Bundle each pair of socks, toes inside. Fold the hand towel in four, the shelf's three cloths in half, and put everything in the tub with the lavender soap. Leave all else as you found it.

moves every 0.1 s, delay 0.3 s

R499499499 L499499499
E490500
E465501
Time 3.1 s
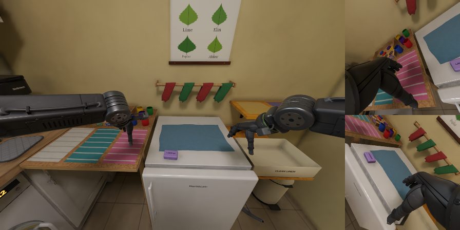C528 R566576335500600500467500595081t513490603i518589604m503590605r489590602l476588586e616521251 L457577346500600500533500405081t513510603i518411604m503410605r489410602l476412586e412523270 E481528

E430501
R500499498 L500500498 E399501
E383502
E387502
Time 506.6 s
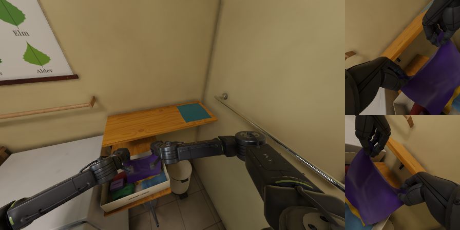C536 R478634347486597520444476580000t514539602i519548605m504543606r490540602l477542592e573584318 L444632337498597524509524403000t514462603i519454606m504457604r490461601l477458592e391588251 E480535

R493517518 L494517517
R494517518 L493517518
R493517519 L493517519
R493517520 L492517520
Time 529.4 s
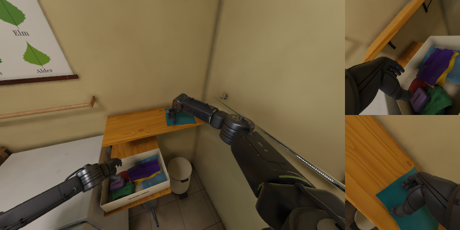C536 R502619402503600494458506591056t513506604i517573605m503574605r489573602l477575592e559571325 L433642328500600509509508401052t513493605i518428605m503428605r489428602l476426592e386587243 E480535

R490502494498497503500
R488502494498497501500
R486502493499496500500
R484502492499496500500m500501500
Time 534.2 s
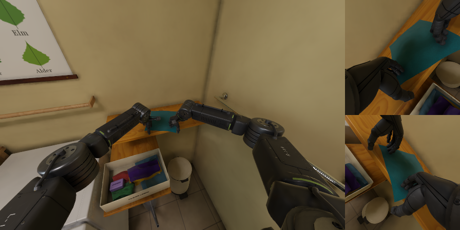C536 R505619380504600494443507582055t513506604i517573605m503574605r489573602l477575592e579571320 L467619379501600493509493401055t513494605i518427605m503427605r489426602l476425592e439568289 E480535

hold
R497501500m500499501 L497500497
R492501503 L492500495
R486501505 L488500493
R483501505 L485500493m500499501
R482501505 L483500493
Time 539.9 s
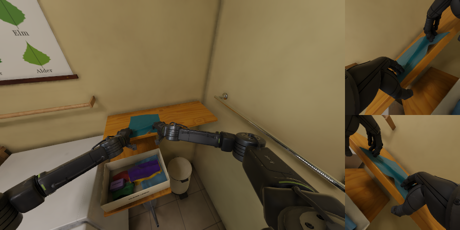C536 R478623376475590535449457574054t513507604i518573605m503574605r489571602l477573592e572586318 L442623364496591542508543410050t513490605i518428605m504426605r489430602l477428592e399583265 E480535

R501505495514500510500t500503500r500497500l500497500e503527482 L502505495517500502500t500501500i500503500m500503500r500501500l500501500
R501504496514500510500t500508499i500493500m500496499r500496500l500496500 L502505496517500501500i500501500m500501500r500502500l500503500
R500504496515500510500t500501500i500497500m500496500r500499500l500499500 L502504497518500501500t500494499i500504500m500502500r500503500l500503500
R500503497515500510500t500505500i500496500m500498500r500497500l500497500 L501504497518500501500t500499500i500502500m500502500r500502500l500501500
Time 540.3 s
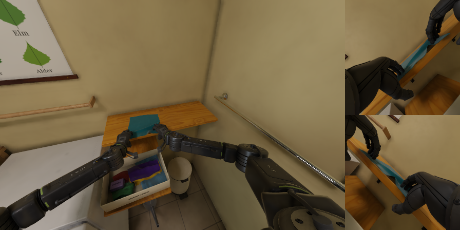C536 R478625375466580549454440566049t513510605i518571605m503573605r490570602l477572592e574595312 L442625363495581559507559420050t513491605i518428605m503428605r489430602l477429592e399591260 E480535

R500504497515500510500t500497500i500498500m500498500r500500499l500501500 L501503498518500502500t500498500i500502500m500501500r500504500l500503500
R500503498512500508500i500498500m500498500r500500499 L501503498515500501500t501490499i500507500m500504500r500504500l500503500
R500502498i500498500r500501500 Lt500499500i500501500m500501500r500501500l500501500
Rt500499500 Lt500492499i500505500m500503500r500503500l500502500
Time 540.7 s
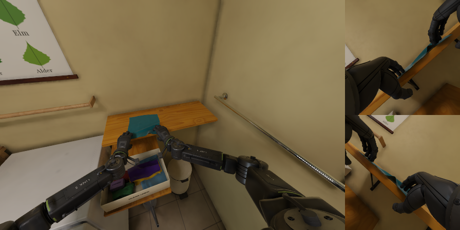C536 R478626375457567561462426555042t513514605i518568605m503569605r490567602l477568592e575604306 L443625363494567574506574433045t513488604i518430605m503430605r489433602l477431592e402600255 E480535

Rm500499500 Lt499505500i500501500r500498500l500498500
Ri500498500
Rm500499500 Lr500498500
Rt500502500i500496500m500497500r500498500l500499500 Lt500501500i500503500m500503500r500501500l500501500
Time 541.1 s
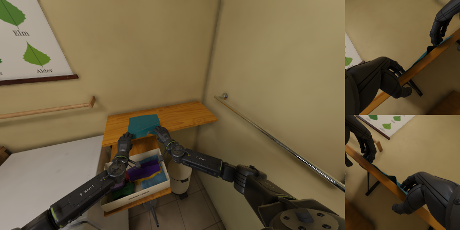C536 R478626375453559566466419548043t513512604i518568605m503568605r490567602l477569592e573611300 L443626363493559580506581441038t513483604i518432605m503432605r489434602l477434592e404605253 E480535

R500499499t500505500i500497500m500498500r500495500l500495500 L500499499t501496500i500502500m500501500r500505500l500504500
R500498500t500502500i500498500m500498500r500498500l500500499 L500498500t501489499i500505499m500503499
Rt500503500i500498500r500496500l500495500 L500498500t500498500i500505500m500505500r500502500l500502500
R500498500t500509498i500494499m500496499r500496500l500496500 L500498500t500496500i500504500m500502500r500504500l500503500
R499497499t500502500i500495500m500495500r500497500l500497500 L500497500t500502500i500502500m500501500r500502500l500500499
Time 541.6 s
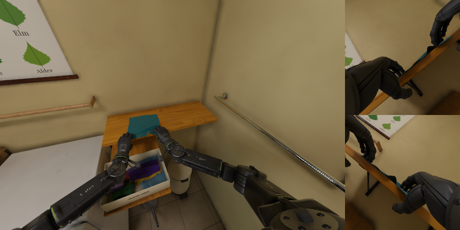C536 R478626375453559566466419548041t513514604i518567605m503567605r490565602l477568592e573611300 L443626363493559581506581441042t512487604i518432605m503432605r489434602l477433592e405605253 E480535

R499497499t500503500i500497500m500498500r500496500l500497500 Lt500499501i500505500m500505500r500504500l500503500
Rt501508499i500494500m500497500r500496500l500497500 L500497500i500505500
R500497499t500502500i500496500m500496500 L500497499t500497500i500505500m500505500r500504500l500504500
R500497499i500495500m500495500 L500497499i500505500m500505500
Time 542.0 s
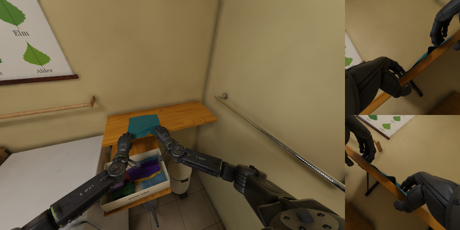C536 R478625375454559566466419548031t513519604i518564605m503563605r490562602l477563592e573610301 L443625363493559580506581441034t513481604i518435605m503435605r489437602l477437592e404604253 E480535

R500497499t499500500i500497499m500499499r500496500l500497500 L501497499t500494499m500502500r500504500l500504500
R499497499t500509498i499494499m500498499 Lt500499500m500502500l500502500e499496503
R499497499t500502501i500495500m500495500r500496500l500496500 L501497499t500497501i500506500m500506500r500504500l500503500
R500497498t500501501m500496501l500498500
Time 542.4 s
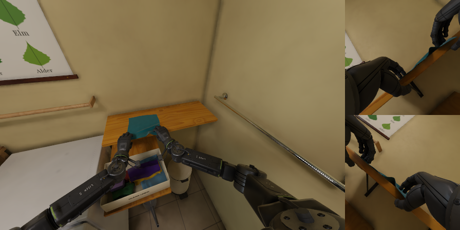C536 R478624375454559566466419548026t513522604i518560606m503560605r490559602l477560592e573610301 L443624363493559580506581441027t513479604i518440606m503440606r489441602l477440592e404604253 E480535

R500497498t500499501i500496500m500496500r500496500l500497500 L501497498t500497499i500503499m500501499r500504500l500504500
R500497498t500499500i500498500m500499500r500496500l500497500 L501497498t501488497i499508498m500504499r500506500l500506500
R500497498t501506498i500496499m500498499r500496500l500496500 L501497498t500496500i500506500m500506500r500504500l500504500
R500497497t500501500i500497500m500498500 L501497498t500497500i500503500m500502500r500503500l500503500
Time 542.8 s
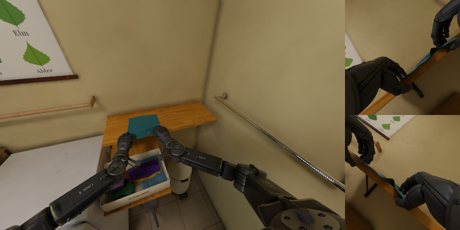C536 R477624375454559566466419548019t513525604i518556606m503556605r490555602l477556592e573610301 L443623363493559580506581441020t513476605i518444606m503443606r489445602l477443592e404603254 E480535

R501497497t500502501i500495500m500495500r500497499l500497500 L501498497t500491497i500507498m500503499r500503499l500502500
R501497496t499501501i500496500 L502498497t502481492i499512495m500506497r500505500l500504500
R501497496t500503500i500495500m500495500r500496500l500497500 L502497496t502481492i499512496m500507498
R500497496t500504500i500495500m500495500 L502497496t502487494
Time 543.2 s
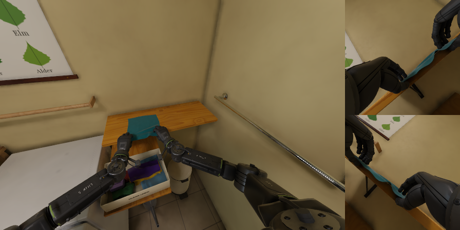C536 R477623374454559566466419548013t513528603i518553605m503554605r489551603l476553592e573609301 L443623363493559580506581441010t513470604i518448606m503447606r489449603l477448592e403603254 E480535

R500497497t501507498i500496499m500499500r500496500l501496500 L501498496t501491496
Rt501515494i499491496m500497498r500496500l501496500 Lt501491496i500511496l500501500
Rt502522490i499488494m500494497r500496500l500495500 Lm500502499r500501499
R500499498t502518492i499490496 Lt501490495i500512496l500502500
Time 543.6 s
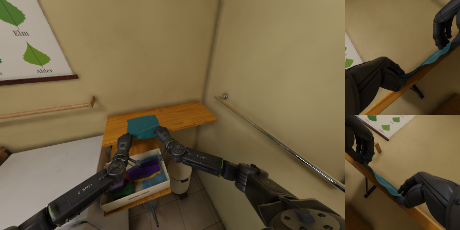C536 R478622374454559566466419548007t513530604i518549606m503549605r489548602l476550592e574609301 L444622362493559580506581441000t514459600i517451605m503452604r489454603l477452592e403603253 E480535

Rt502516493 Lr500501500
Rm501495498 Lr500501500
Ri500489496 Lm501502500
Lt501490495
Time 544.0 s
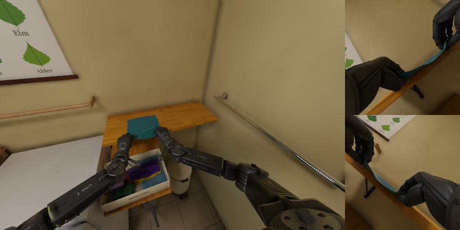C536 R478622373454559566466419548000t513537602i517547605m503547604r489544603l477545592e574609301 L444622362493559580506581441000t514459600i518451605m503454603r489455602l477453592e403603253 E480535

Rr500498499
Rt501516492i499489495 Lt501489495m500503499r500501500l500501500
Li498512495
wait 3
R500492493498500499500 L501492492497500500500
R500485486496500497500 L501484484495500500500
R501478480494500496500e512480513 L501478478492500500500
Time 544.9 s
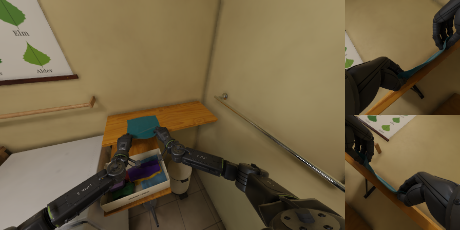C536 R478622373454559566466419548000t514537602i519547605m503548605r489544603l476544592e574609301 L444622362493559580506581441000t513458601i517451605m504454604r489456602l477455592e403603253 E480535

R501477477493500495500e511478514 L502477475492500499500
R501477476492500494500e510478514 L502477474490500499500
R501478475491500494500e507479513 L501477474490500499500
R501478474490500493500 L501477474489501499500
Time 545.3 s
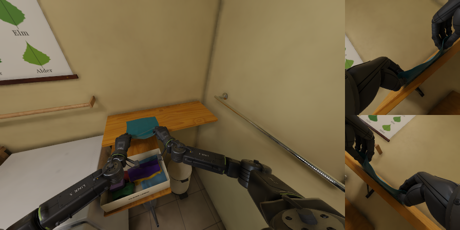C536 R478616368456564563463423553000t514538602i519546605m504545604r489542602l476544592e578604304 L444616356493565576506576436000t513458601i517451605m504454604r489456602l477455592e398599251 E480535

R501478473490500493500 L501477473488501499500
R501479472490500493500 L502480473488500499500
R502482472491500493500 L502483473488500499500e488479498
R502488474491499493500 L503488475488500499500
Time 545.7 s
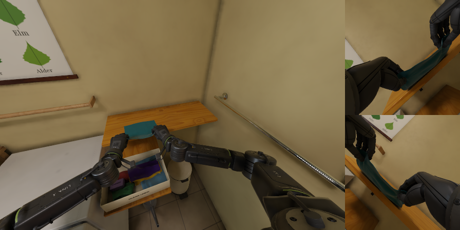C536 R478609359461574555458432561000t513539602i519546605m504545604r489542602l476544592e580597308 L445609347495574567507568427000t513458601i517451605m504454604r489456602l477455592e392592249 E480535

R502493476490499493500 L502493476488500499500
R502497478490500493500 L502496478488500499500
R502498479490500493500 L502498480488500499500
R502499481490500493500 L503499481487500499500
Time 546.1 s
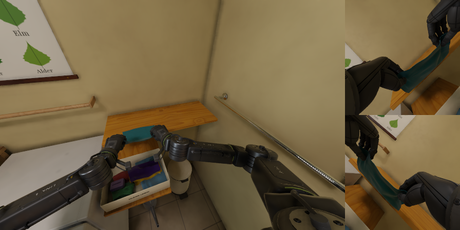C536 R479605352466581548454441566000t513539602i519546605m504545604r489542602l476544592e580594310 L445605339495581558508558419000t513458600i517451605m504454604r489456602l477455592e389588248 E480535

R502500482489500492500 L503500482487500499500
R502501483489500492500t502514494 L503500483487500499500
R502501485490500493500 L503501485488501499500
R502501489 L502501490
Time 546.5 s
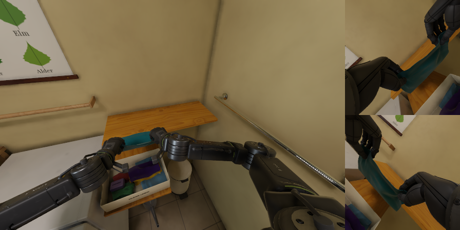C536 R480605345473589538449454573000t513539602i519546605m504545604r489542602l476544592e579592312 L446605332496589546508546412000t513458600i517451605m504454604r489456602l477455592e387584248 E480535

Rt502514493 L502500494495500500500
R501500497499500499500i498488495 L501500497
Rm500496498
hold
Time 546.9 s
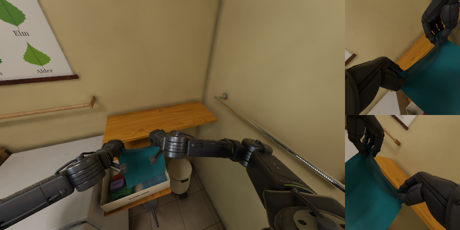C536 R481606340480594529446465577000t513540602i519547605m504546604r489542602l476544592e576590314 L447606328498594535508535407000t513458600i517451605m504454604r489456602l477455592e387582248 E480535

hold
hold
hold
hold
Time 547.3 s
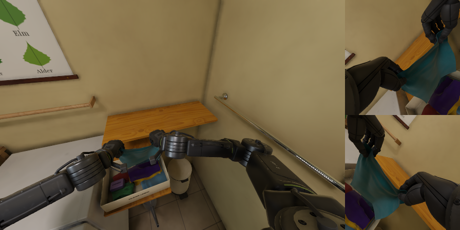C536 R481606340480594528446466577000t513540602i518547605m503546604r489542602l476544592e576590314 L447606327497594533508534406000t513458601i517451605m504454604r489456602l477455592e387582249 E480535

hold
hold
hold
hold
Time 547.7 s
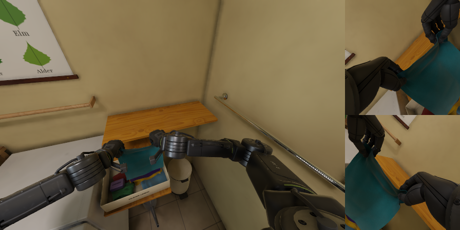C536 R481606340480594528446466577000t513540602i518547605m503546604r489542602l476544592e576590314 L447606327497594533508534406000t513458601i517451605m504454604r489456602l477455592e387582249 E480535

hold
hold
hold
hold
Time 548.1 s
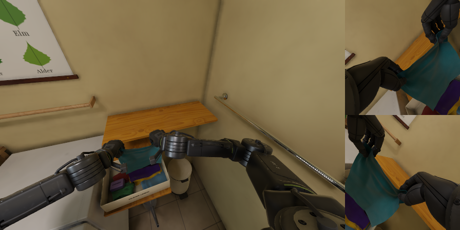C536 R481606340480594528446466577000t513540602i518547605m503546604r489542602l476544592e576590314 L447606327497594533509534406000t513458601i517451605m504454604r489456602l477455592e387582249 E480535

hold
hold
hold
hold
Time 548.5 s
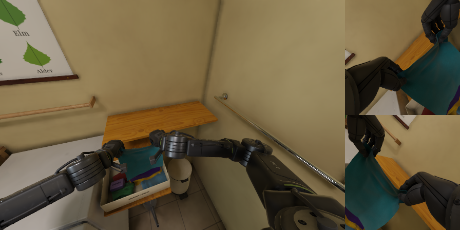C536 R481606340480594528446466577000t513540602i518547605m503546604r489542602l476544592e576590314 L447606327497594533509534406000t513458601i517451605m504454604r489456602l477455592e387582249 E480535

hold
hold
hold
hold
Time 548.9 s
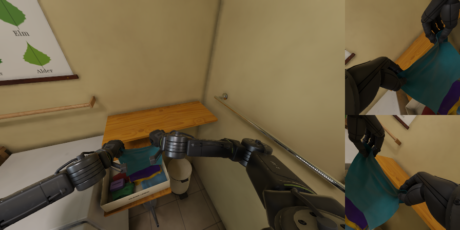C536 R481606340480594528446466577000t513540602i518547605m503546604r489542602l476544592e576590314 L447606327497594534509534406000t513458601i517451605m504454604r489456602l477455592e387582249 E480535

hold
hold
hold
hold
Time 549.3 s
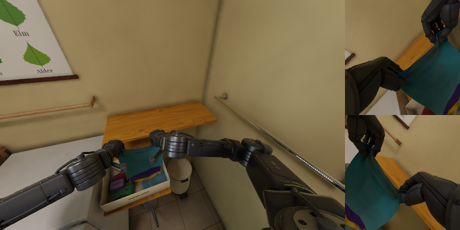C536 R481606340480594528446466577000t513540602i518547605m503546604r489542602l476544592e576590314 L447606327497594533509534406000t513458601i517451605m504454604r489456602l477455592e387582249 E480535

hold
hold
hold
hold
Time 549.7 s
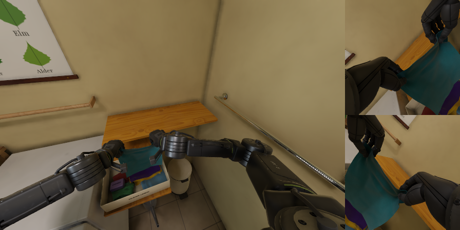C536 R481606340480594528446466577000t513540602i518547605m503546604r489542602l476544592e576590314 L447606327497594533509534406000t513458601i517451605m504454604r489456602l477455592e387582249 E480535

hold
hold
R500501499 L500501499
R501513499499500499500e502502499 L501512499
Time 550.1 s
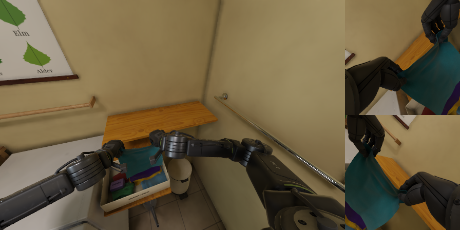C536 R481606340480594528446466577000t513540602i518547605m503546604r489542602l476544592e576590314 L447606327497594534509534406000t513458601i517451605m504454604r489456602l477455592e387582249 E480535

R501526499498500499500e503506496 L501524500498500500500e502508498
R501535500498500499500 L501532500e503511498
R501537500498500498500 L500533501497500500500
R500535500498500498500 L500531501497500500500
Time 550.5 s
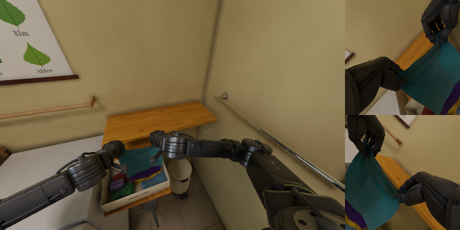C536 R481608340481594528446466577000t513540602i518547605m503546604r489542602l476544592e576590314 L447607327497594534509534406000t513458601i517451605m504454604r489456602l477455592e387582249 E480535

R500532500497500498500 L500528501497500500500
R500529500497500498500 L500523502497500499500
R499526501497500498500 L500520503497500499500
R499523501 L499517504497500500500
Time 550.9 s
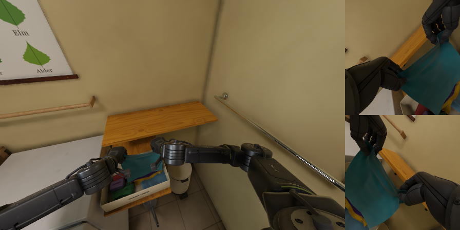C536 R481620340483595525445469578000t513540602i518547605m503546604r489542602l476544592e577594312 L447618328497595530509530405000t513458601i517451605m504454604r489456602l477455592e388585248 E480535

R498521502498500499500 L499516505497500500500
R499520502498500499500 L498516506497500500500
R498520503498500499500 L498515507
R498519506e495502500 L497516509
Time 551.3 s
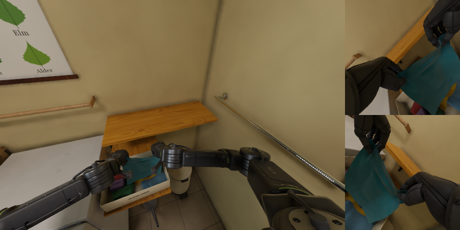C536 R480629341485596522445473579000t513540602i518547605m503546604r489542602l476544592e576597310 L447625329498596527509527404000t513458601i517451605m504454604r489456602l477455592e389588248 E480535

R497519509 L496517511499500500500
R496518512 L495517514
R495518515 L494518516
R494517517 L493518517e506503507
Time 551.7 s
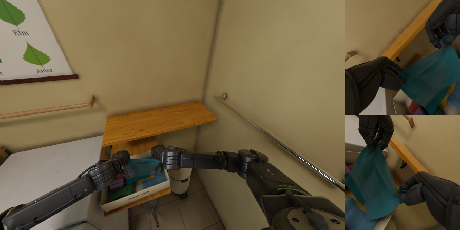C536 R479637343486597520445475580000t513540602i518547605m503546604r489542602l476544592e575599309 L446632333498597524509524403000t513458601i517451605m504454604r489456602l477455592e391591249 E480535

R494517518 L493518517e507503508
R493516518 L493517517e507503508
R493516518 L494516517e508504508
R494516518 L494516517e509505508
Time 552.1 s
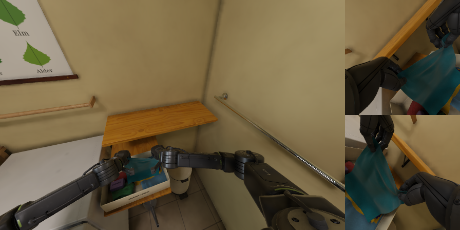C536 R478642347486597520445476580000t513540602i518547605m503546604r489542602l476544592e573600309 L444637338498597523509523403000t513458601i517451605m504454604r489456602l477455592e393592251 E480535

R494516517500500500500 L494517516e509505508
R494516517 L494518516
R493516518 L494518517
R493516519 L494518517
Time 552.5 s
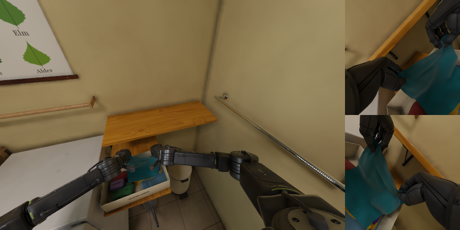C536 R475648354486597520444476580000t513540602i518547605m503546604r489542602l476544592e569602310 L442643344498597523508523403000t513458601i517451605m504454604r489456602l477455592e396593253 E480535

R493516518 L494517516
R494515516 L494516515
R495514514 L495514513
R497513510 L497511509501500500500
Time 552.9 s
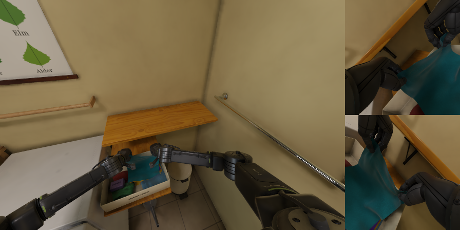C536 R473654360486597519444476580000t513540602i518547605m503546604r489542602l476544592e564603310 L440650350498597523509523403000t513458601i517451605m504454604r489456602l477455592e399595256 E480535

R498511506 L499508505
R500509500501500500500 L501505498
R502507495502500501500 L503503491502500500500
R504506490 L505501484503500500500
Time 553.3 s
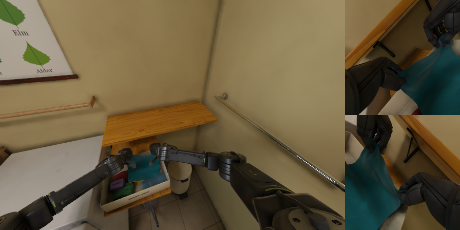C536 R471659365486597519444476580000t513540602i518547605m503546604r489542602l476544592e559604310 L438655354498597524509524403000t513458601i517451605m504454604r489456602l477455592e403597258 E480535

R505505487503500502500 L507501479503500500500
R505505486 L508501479503500501500e495506488
R505506486502500502500 L507503480
R506507486502500501500 L507506482502500500500
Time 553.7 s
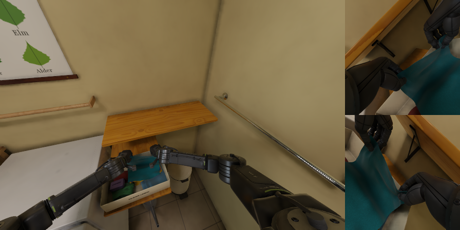C536 R472662363485597521445474579000t513540602i518547605m503546604r489542602l476544592e560606308 L439656351498596526508526404000t513458601i517451605m504454604r489456602l477455592e402599255 E480535

R505508486502500501500 L506508482502500500500
R506509486502500501500e506506492 L506510482503500500500
R505508486502500501500e506506493 L506510483
R504506489 L505508488
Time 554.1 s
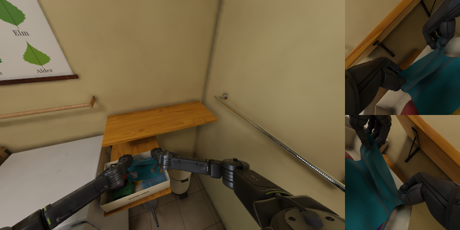C536 R473664359483596523445471578000t513540602i518547605m503546604r489542602l476544592e562608306 L441657345498596528508528404000t513458601i517451605m504454604r489456602l477455592e401601252 E480535

hold
hold
hold
L500499499
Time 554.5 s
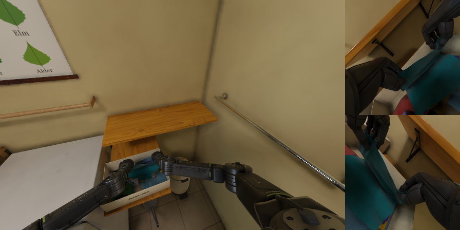C536 R475666356483595525445469578000t513540602i518547605m503546604r489542602l476544592e564611303 L443660341498595531508531405000t513458601i517451605m504454604r489456602l477455592e401604248 E480535

hold
R501501497500500501500 L500501497501500500500
R502504494501500501500 L501505494
R503508492502500502500 L502509492502500500500
R503510491 L503510491503500500500
R503511491503500502500 L503512491503500500500
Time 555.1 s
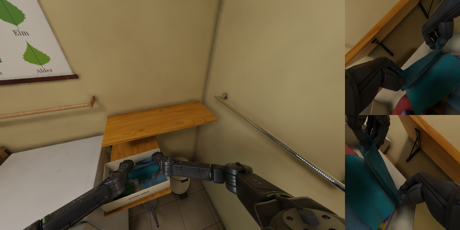C536 R475667355482595525445469578000t513540602i518547605m503546604r489542602l476544592e565611303 L443661341498595531508531405000t513458601i517451605m504454604r489456602l477455592e401604248 E480535

R503511491 L502512492503500501500
R502512492503500502500 L501513493503500501500
R502512493503500502500 L501513495504500500500
R501510494 L501512496503500500500
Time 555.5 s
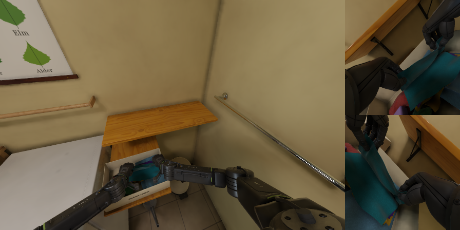C536 R476670353481594527446466577000t513540602i518547605m503546604r489542602l476544592e565613300 L444664338498594533508533406000t513458601i517451605m504454604r489456602l477455592e401607245 E480535

R501506496
hold
hold
hold
